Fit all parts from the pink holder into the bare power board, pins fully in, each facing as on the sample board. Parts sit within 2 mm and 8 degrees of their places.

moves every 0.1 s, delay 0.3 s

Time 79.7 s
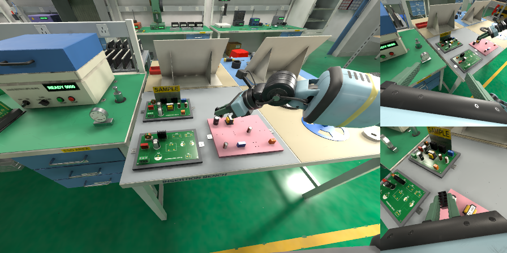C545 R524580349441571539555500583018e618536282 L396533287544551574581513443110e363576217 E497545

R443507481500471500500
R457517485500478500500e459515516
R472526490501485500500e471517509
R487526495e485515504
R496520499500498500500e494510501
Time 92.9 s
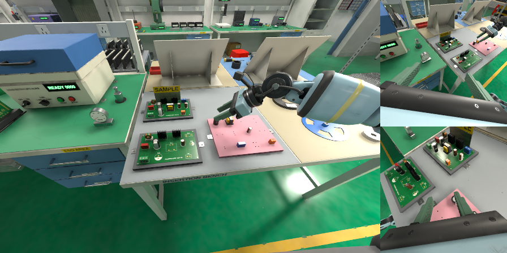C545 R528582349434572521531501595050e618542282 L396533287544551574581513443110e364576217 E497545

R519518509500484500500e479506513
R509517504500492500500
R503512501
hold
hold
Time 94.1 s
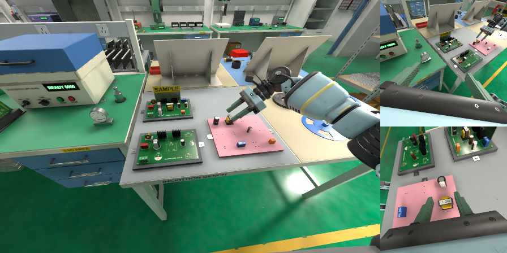C545 R543590357430571490487501599050e606553289 L396533287544551574581513443110e364576217 E497545

R500515500
R500511500
R500505500
hold
R500500500500500500460
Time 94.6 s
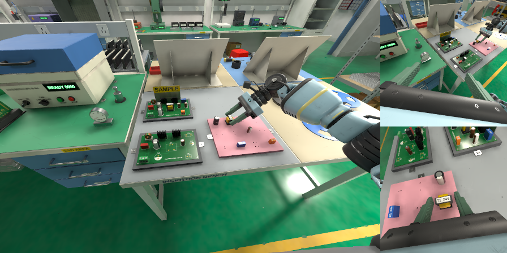C545 R543597357430571491487500599050e606556289 L396533287544551574581513443110e364576217 E497545

R500500500500500500460
R500500500500500500460
R500500500500500500490
R500500500500500500490
R500500500500500500490
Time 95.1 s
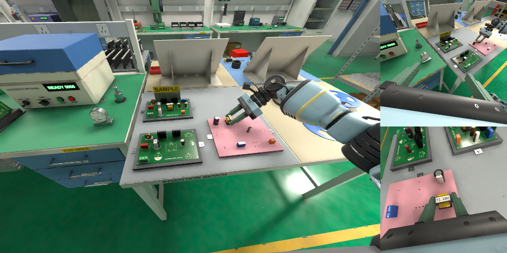C545 R543598357430571491487500599037e606556289 L396533287544551574581513443110e364576217 E497545

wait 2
R500489500
R498477499500501500500
R490464496500506500500
R480460491500513500500
R471470486500520500500
R464486483500525500500e522484486
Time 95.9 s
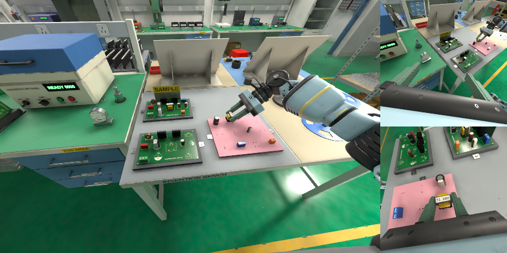C545 R542591357430571492489500599037e606554289 L396533287544551574581513443110e364576217 E497545

R462494483500526501500e516476490
R467497484500523501500e508471495
R472499485500520501500e500474500
R474500486500519500500
R474500486500519500500
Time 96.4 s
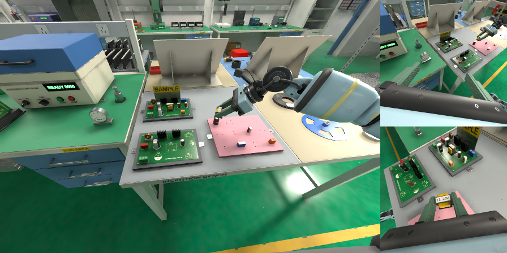C545 R525581349433571520529500596037e616545283 L396533287544551574581513443110e363576217 E497545

R473500486500519500500
R474500487499519501500
R475500487499519501500
R472500485500521500500
R466500482500525500500e453499524
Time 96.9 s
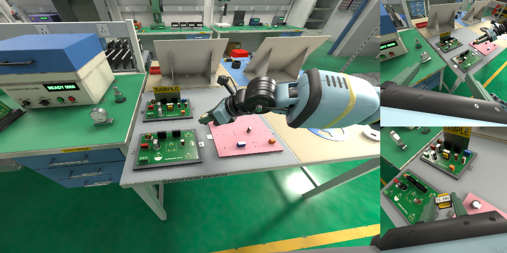C545 R511581341444571542560499580037e613535286 L396533287544551574581513443110e364576217 E497545

R462500479500529500500e439497526
R458502475500532500500e423499525
R458507474500533500500e415504519
R467518479500526500500e426510509
R478525486500517500500e452514503
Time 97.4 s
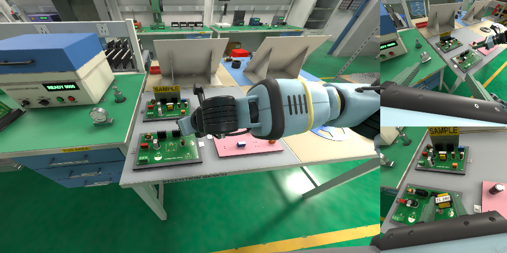C545 R493581331468571562589500546037e592534296 L396533287544551574581513443110e363576217 E497545

R491526493500508500500
R498521498500503500500
R500510501
R500507500
R500504500
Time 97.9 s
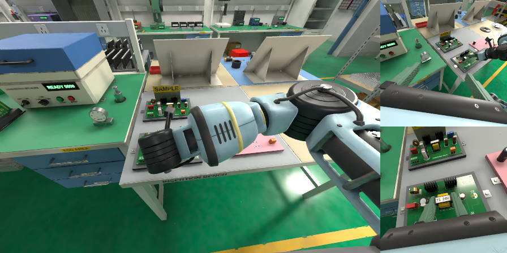C545 R481592323491571570599500513037e560540301 L396532287544551574581513443110e363575217 E497545

R500503500
hold
hold
hold
hold
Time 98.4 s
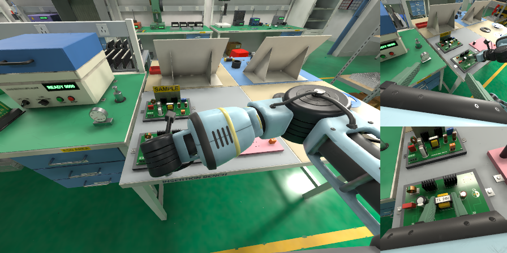C545 R481594323491571570599500513037e560541301 L396532287544551574581513443110e363575217 E497545

hold
R501501499
R501502499
R501503499
R500503500
R500502500
R500502500
R500503500
R500504500
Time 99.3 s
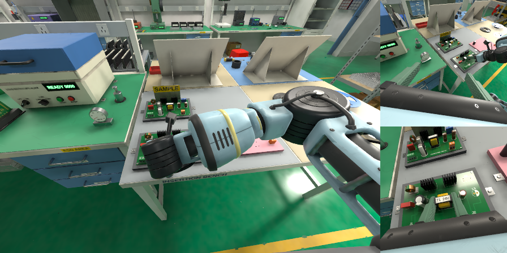C545 R481595323491571570599500513037e560542301 L396532287544551574581513443110e363575217 E497545

R500504500
R500505500
hold
hold
hold
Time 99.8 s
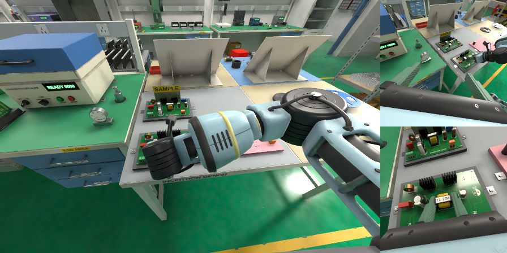C545 R481597323491571570599500513037e560543301 L396532287544551574581513443110e363575217 E497545

R500504499499500500510
R500504499500500500507
hold
R500499500
hold
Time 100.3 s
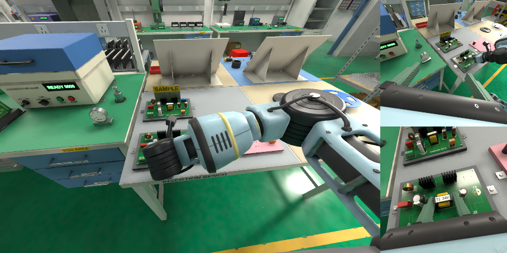C545 R481598323491571570599500513047e560543301 L396532287544551574581513443110e363575217 E497545

hold
hold
R500487500
R502474502499498500500
R511465509499489500500e529474499
R521465518500478500494
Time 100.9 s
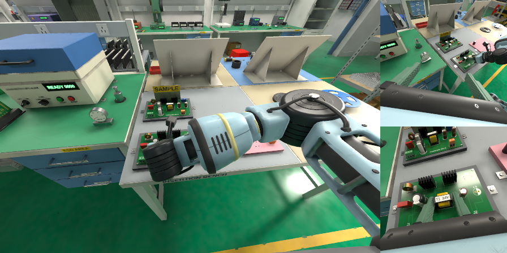C545 R481598323491571570599500513044e560544301 L396532287544551574581513443110e363575217 E497545

R531476525500469501500
R535491526500464500500
R532497523500467500500
R526500519500473500500e545491481
R524500517500476500500e533487483
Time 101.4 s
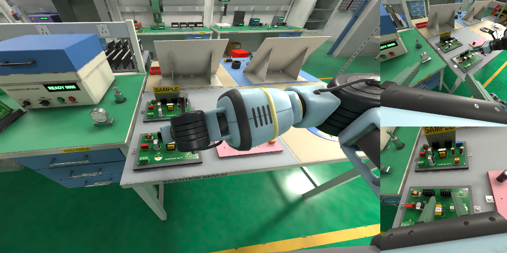C545 R489584330472571564591500540038e581535299 L396534287544551574581513443110e364577217 E497545

R523499516500478501500e525493486
R521499514500480501500
R519501513500481500500
R518500513500481500500
R520501513500480500500e508526497
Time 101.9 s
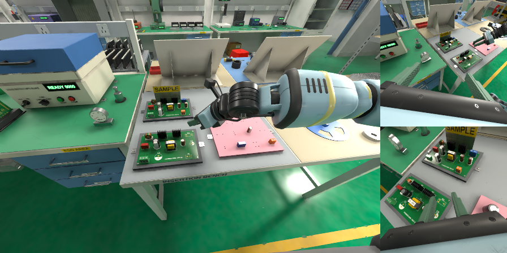C545 R503582340444571542560500580038e606531290 L396533287544551574581513443110e364576217 E497545

R523502513500478499500e505535498
R525502514500477500500e497535502
R525503515500476500500e488530506
R526509515500475500500e480524510
R523514513500478500500
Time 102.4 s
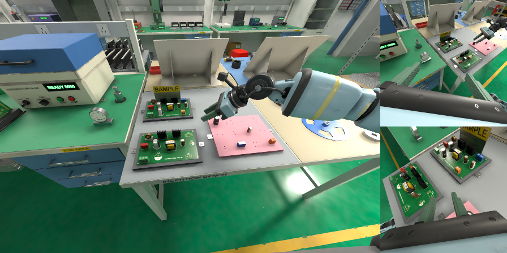C545 R514582347432571519527501596038e611541287 L396533287544551574581513443110e363576217 E497545

R515516508501486500500
R507514503501493500500
hold
R500502501
hold
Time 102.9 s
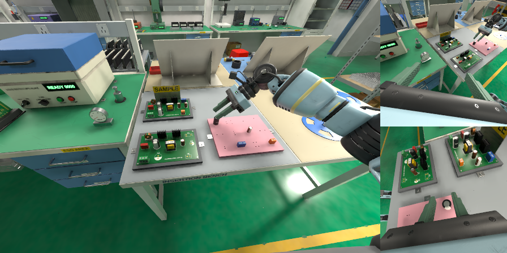C546 R527587355430571492489501599038e603552291 L396533287544551574581513443110e363576217 E497545

hold
hold
R500507500
R499514501500500499500
R499517501
R500515501
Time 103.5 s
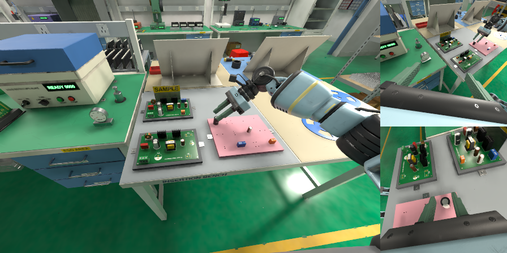C545 R527589355430571490487501599038e602553292 L396533287544551574581513443110e363576217 E497545

R500510500
R500505500
hold
hold
R500500500500500500462
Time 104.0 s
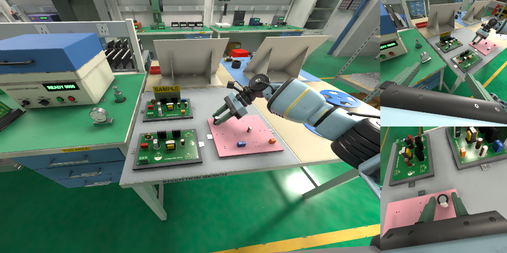C545 R527596355430571490487501599038e601556292 L396533287544551574581513443110e363576217 E497545

hold
hold
hold
hold
hold
